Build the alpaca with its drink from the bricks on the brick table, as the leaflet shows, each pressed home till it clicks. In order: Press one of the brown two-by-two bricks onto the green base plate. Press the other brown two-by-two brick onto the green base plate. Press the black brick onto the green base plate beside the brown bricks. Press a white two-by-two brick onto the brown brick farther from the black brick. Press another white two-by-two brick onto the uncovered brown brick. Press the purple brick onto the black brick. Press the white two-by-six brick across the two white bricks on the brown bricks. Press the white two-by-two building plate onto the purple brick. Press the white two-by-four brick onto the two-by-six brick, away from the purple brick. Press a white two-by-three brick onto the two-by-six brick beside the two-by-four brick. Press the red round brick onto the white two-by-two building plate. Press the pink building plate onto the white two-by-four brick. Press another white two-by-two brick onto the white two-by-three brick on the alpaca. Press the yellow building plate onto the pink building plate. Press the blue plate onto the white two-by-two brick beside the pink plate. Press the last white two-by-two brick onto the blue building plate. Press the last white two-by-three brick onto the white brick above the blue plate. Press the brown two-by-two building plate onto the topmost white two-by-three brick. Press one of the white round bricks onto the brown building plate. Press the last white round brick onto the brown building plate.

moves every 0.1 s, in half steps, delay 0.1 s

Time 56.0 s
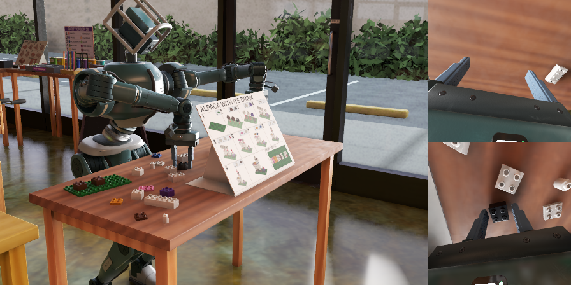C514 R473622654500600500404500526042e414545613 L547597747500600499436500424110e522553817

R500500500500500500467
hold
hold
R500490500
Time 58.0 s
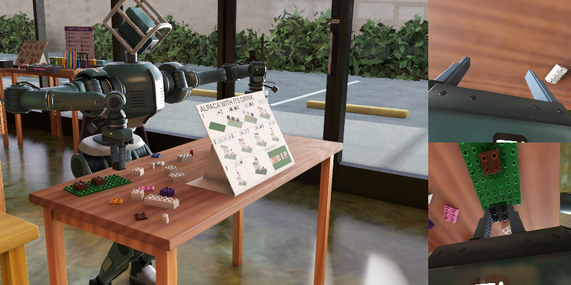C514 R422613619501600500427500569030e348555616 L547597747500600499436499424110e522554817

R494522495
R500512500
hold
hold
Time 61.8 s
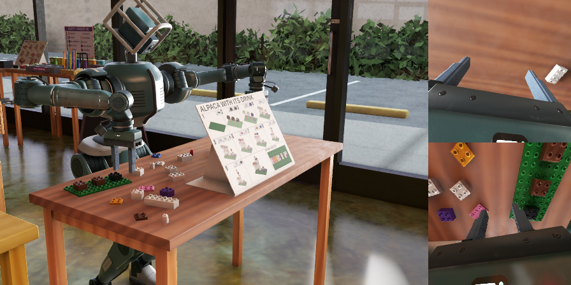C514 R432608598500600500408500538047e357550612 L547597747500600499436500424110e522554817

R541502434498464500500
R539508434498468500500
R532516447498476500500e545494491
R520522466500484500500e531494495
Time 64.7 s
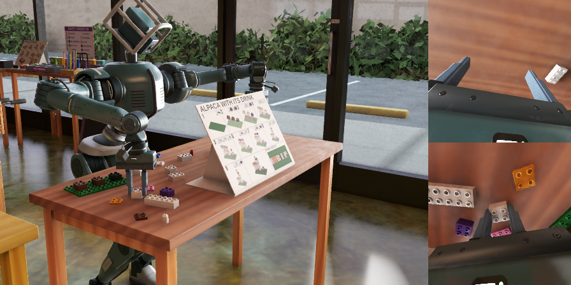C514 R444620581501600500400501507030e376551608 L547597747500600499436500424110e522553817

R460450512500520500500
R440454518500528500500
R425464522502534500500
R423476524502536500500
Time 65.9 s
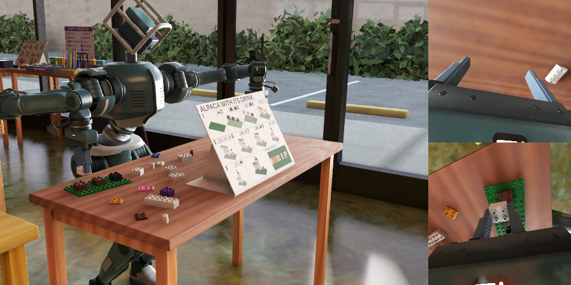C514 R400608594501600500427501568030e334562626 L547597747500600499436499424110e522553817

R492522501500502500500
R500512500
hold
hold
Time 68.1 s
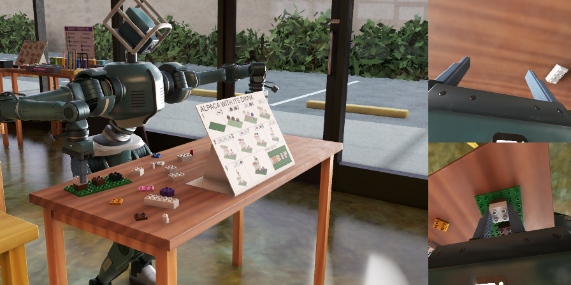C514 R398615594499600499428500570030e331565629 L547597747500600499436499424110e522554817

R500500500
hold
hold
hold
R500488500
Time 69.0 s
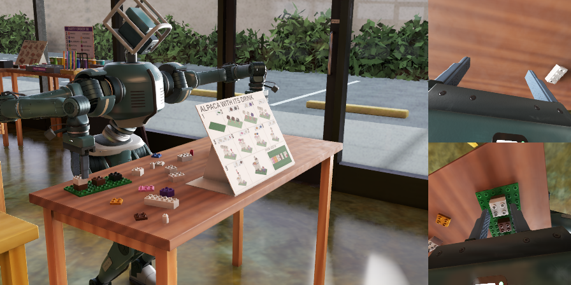C514 R399610596499600500427499568040e332564628 L547597747500600499436500424110e522554817

R568484574500474500500
R574496580500472500500
R574500580500470498500
R574504580500468498500e562460463
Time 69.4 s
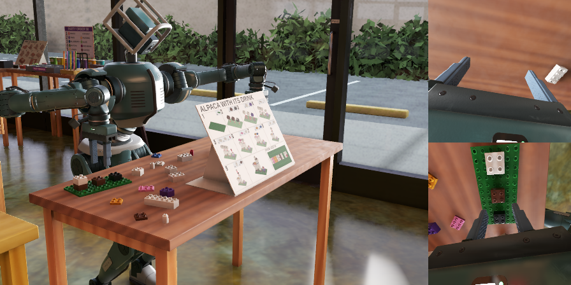C514 R413606611499600499416500554047e339559622 L547597747500600499436500424110e522554817

R574508580500468500500e575448460
R568512576502474500500e580452465
R563518569502478498500e584464471
R547524549502484498500e567482479
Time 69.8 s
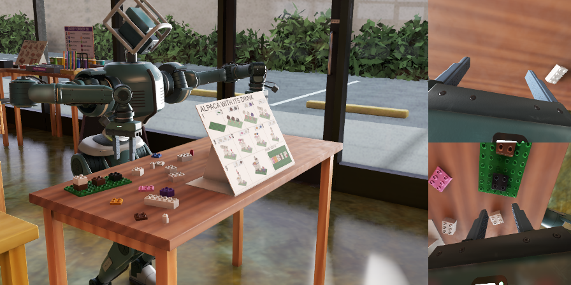C514 R428608629499600499406500534047e355549613 L547597747500600499436500424110e522554817

R529526529500490498500
R515522514500494498500
R504516504
hold
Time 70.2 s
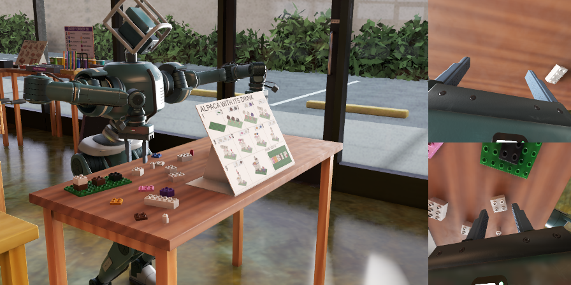C514 R435613637500600499403500525047e366547610 L547597747500600499436500424110e522553817

R500502498
hold
hold
R500508500
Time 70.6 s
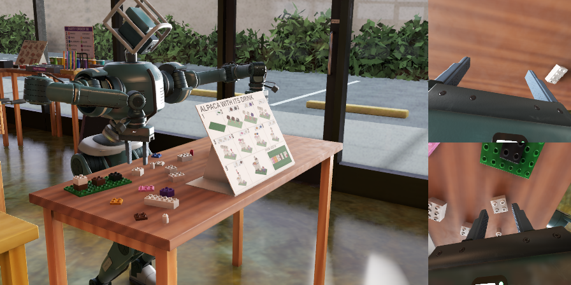C514 R435614637500600500403500525047e366547610 L547597747500600499436500424110e522553817

R500518500
R500526500
R500528498
R498524500
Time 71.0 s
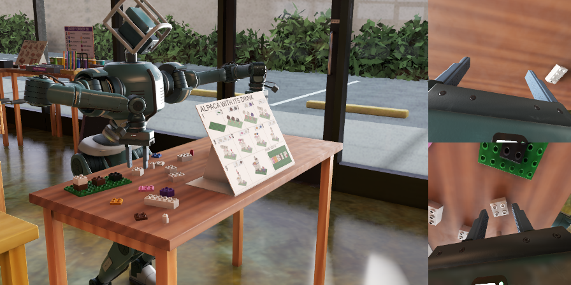C514 R436618637500600500403500525047e367548610 L547597747500600499436500424110e522553817

R498518500
R500512500
R500508500
hold
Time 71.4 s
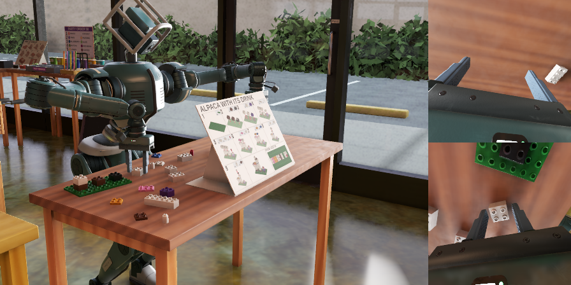C514 R435622637500600500403500525047e367550609 L547597747500600499436500424110e522553817

R500500500
R500500500500498502460
R500500500500498502460
R500500500500500500460
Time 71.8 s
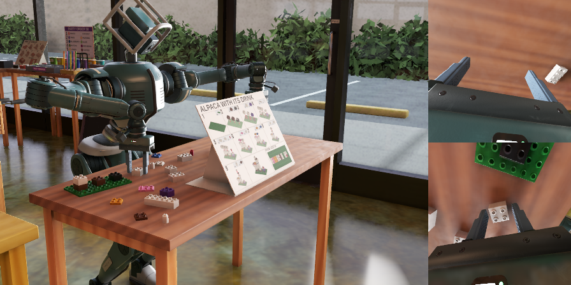C514 R435622637499600500403500524043e368550609 L547597747500600499436500424110e522553817

R500498500500500500461
hold
hold
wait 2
R500490498500502498500
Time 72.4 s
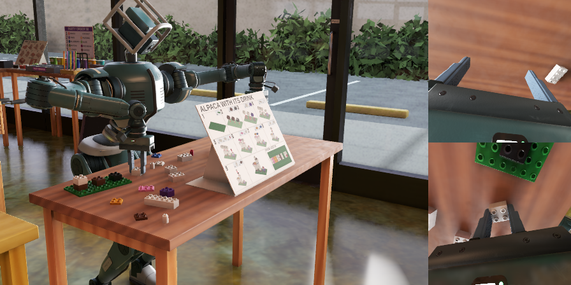C514 R435622637499600500403499524030e368550609 L547597747500600499436500424110e522553817

R498478498
R487462487502510500500
R475452471502518500500
R459454453500526500500
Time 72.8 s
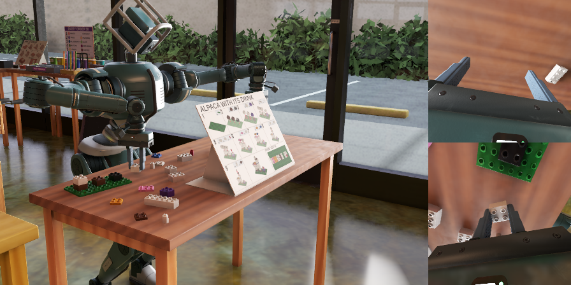C514 R434617635500600500404500527030e364549610 L547597747500600499436499424110e522553817

R448464442500532500500
R445474436500534500500
R443482435500534502500
R439486431500534502500
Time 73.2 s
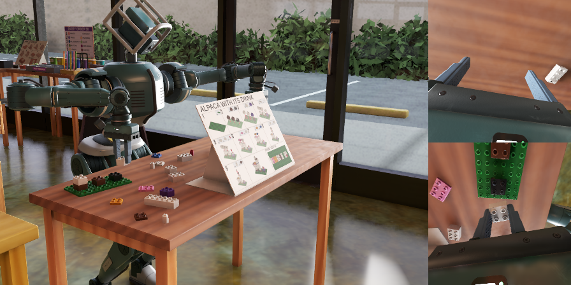C514 R424608623501600501412500548030e349554616 L547597747500600499436499424110e522553817

R441494433500532500500
R452510446500526500500
R468524464500516502500
R484526482
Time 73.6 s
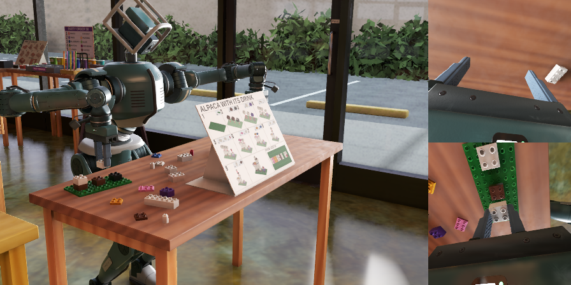C514 R412607609501600501426500568030e338560623 L547597747500600499436499424110e522553817

R497520494498502500500
R502512500
hold
hold
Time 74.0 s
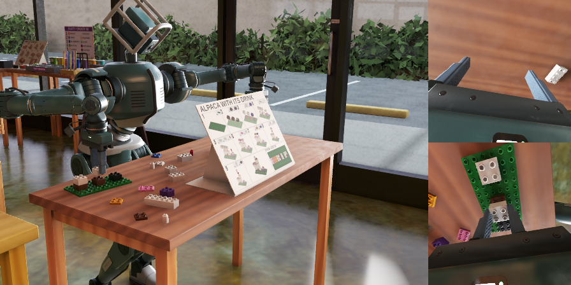C514 R410612607500600500429500570030e337561624 L547597747500600499436500424110e522553817

hold
R496504498
R495508493500498502500
R496510496
R498508498
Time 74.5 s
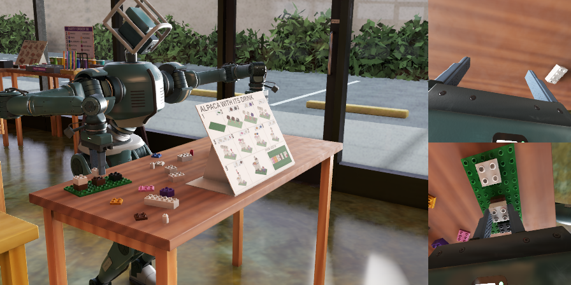C514 R409613606500600500428500570030e336561624 L547597747500600499436500424110e522553817

R500508500
R500508500
R500508500
R500508500
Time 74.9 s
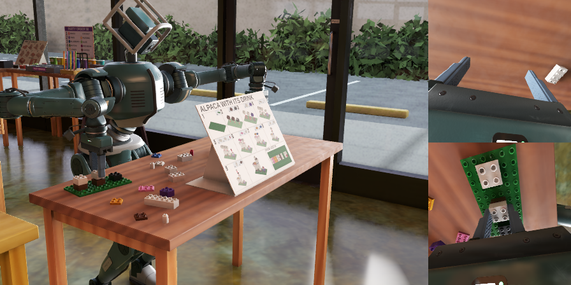C514 R409614606499600500428499569030e337561624 L547597747500600499436500424110e522553817

R500512500
R500518500
R500518500
R500522500
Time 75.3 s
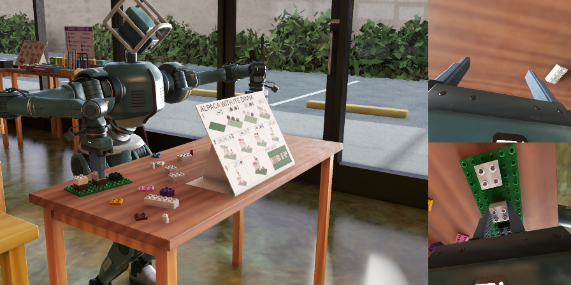C514 R409615606499600500428500569030e337561624 L547597747500600499435499424110e522553817

hold
hold
R498512500
R498504500502500500510
R500502500
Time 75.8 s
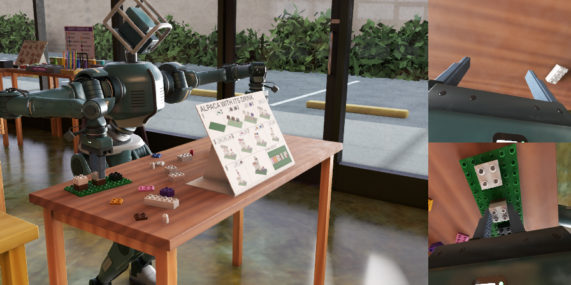C514 R409615606500600500428500569030e337561624 L547597747500600499436499424110e522554817

R500500500500500500500
hold
hold
hold
R500490500
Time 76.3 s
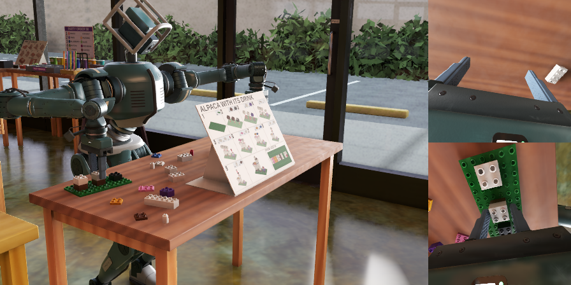C514 R409615606499600500428499569040e337561624 L547597747500600499436500424110e522553817

R504478498
R519464494
R538456486500498500507
R563462475500494500500e558460462
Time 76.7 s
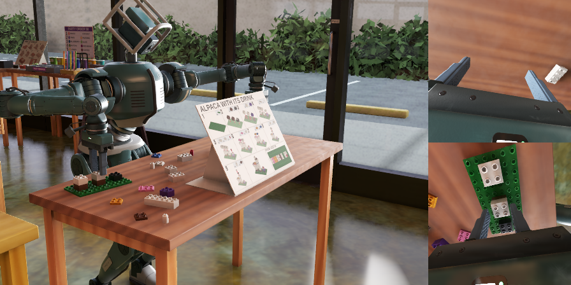C514 R411611606499600500428500569040e338560623 L547597747500600499436500424110e522553817

R584476467500494500500e575450456
R594484464500494500500e591446458
R594488464498492500500
R594492464498492498500
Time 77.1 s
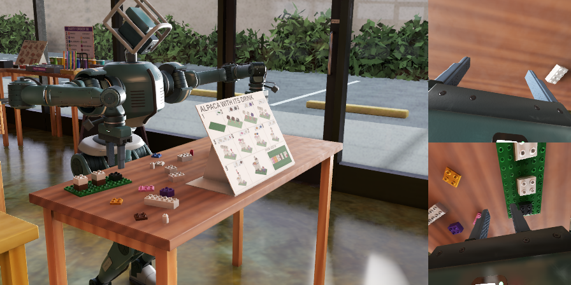C514 R428605599499600501425499566040e355550614 L547597747500600499436500424110e522554817

R597498462500492498500
R597502462500492498500
R592508464498492498500
R584518467498494500500
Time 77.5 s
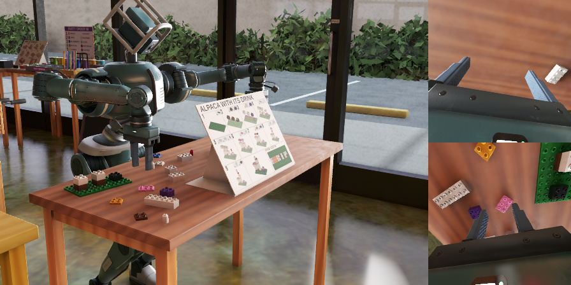C514 R449604591500600501421499561047e376544609 L547597747500600499436500424110e522553817

R571530474498494500500
R546534481
R521534488e526508501
R506526497
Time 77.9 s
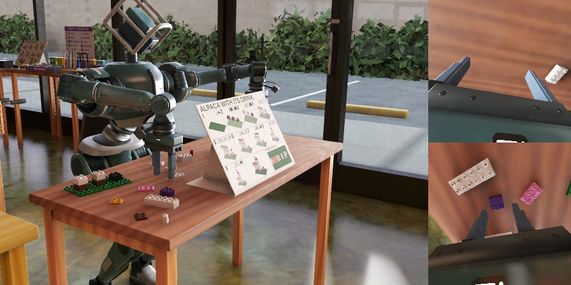C514 R465609586500600500419500558047e393546608 L547597747500600499436500424110e522553817

R502514498
R500506500
R500502500500498500500
hold
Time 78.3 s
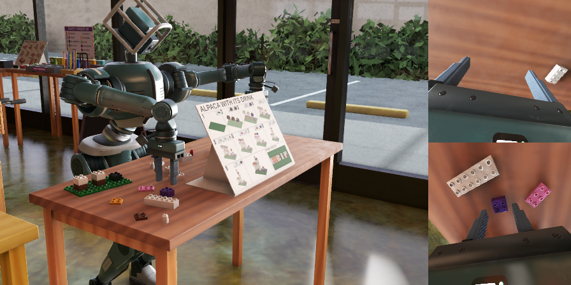C514 R466613585500600500419500558047e395546608 L547597747500600499436500424110e522553817

hold
R500510500
R500520502
R500528502500502500500
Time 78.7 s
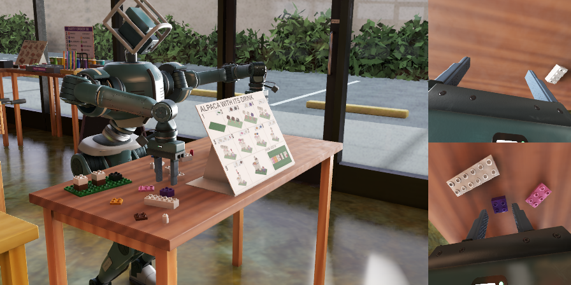C514 R466614585500600500418500557047e395547608 L547597747500600499436500424110e522553817

R500530502
R500526500
R500522500
R500514500
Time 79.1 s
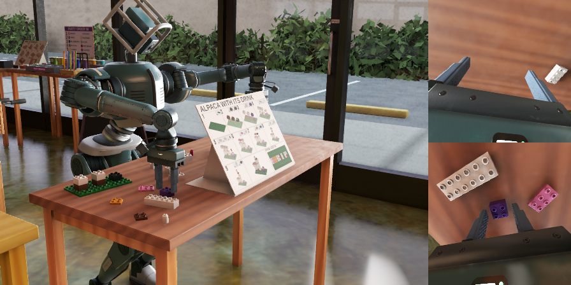C514 R466620586500600500419500558047e396549608 L547597747500600499436500424110e522553817

R500506500
R500502500
R500502500500500500460
R500500500500500500460
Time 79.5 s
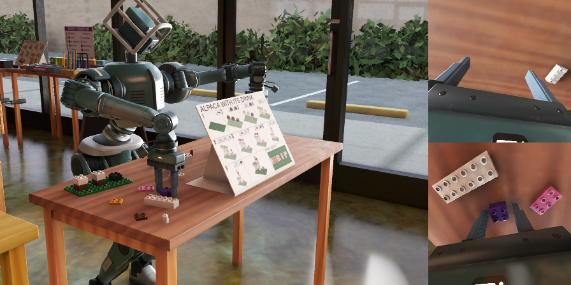C514 R466622586500600500419500558047e396550608 L547597747500600499436500424110e522553817

R500500500500500500460
R500500500500500500461
hold
hold
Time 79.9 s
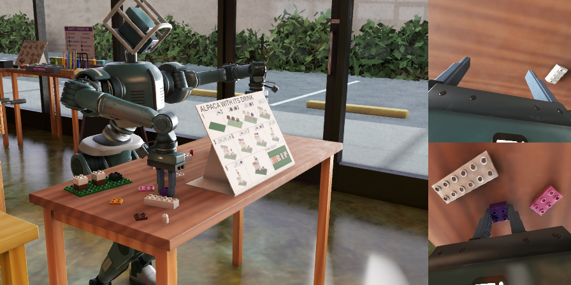C514 R466622586500600500419500558031e396550608 L547597747500600499436500424110e522553817

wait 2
R500488500
R498476502
R485460512500502500500
R465452524500504500500
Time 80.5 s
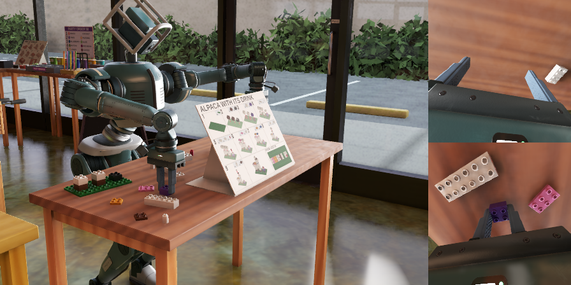C514 R466620586500600500419500558030e395549608 L547597747500600499436500424110e522553817

R446454538500506500500
R428462550502506500500
R421474558502508500500e411492508
R417480559502508500500e408498514
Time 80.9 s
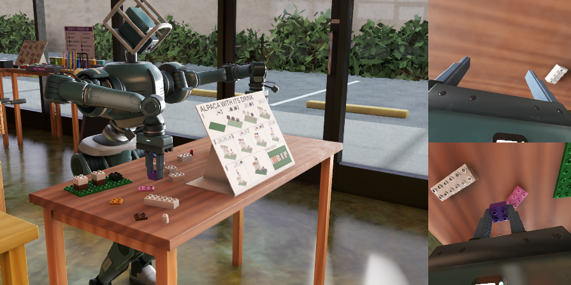C514 R454610594500600499421501561030e381545608 L547597747500600499436499424110e522553817

R417484561502508500500
R417490561502508502500
R417494559502508502500
R419502558502508502500
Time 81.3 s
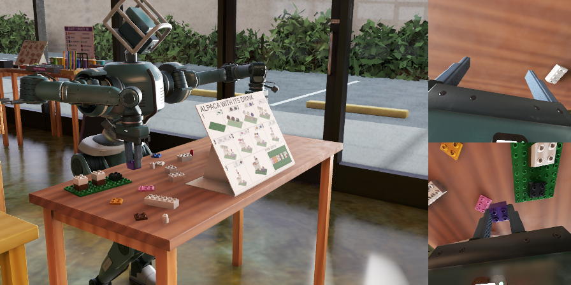C514 R436606607501600499425501566030e361547612 L547597747500600499436499424110e522553817

R439516546
R459528530502504500500
R478528514
R492522503
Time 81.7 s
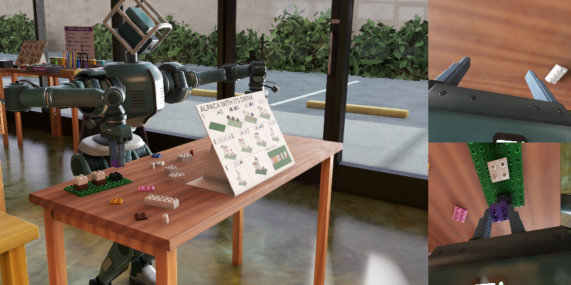C514 R422609616501600500428501569030e347555617 L547597747500600499436499424110e522553817

R500512500
R500506500
hold
R500500500
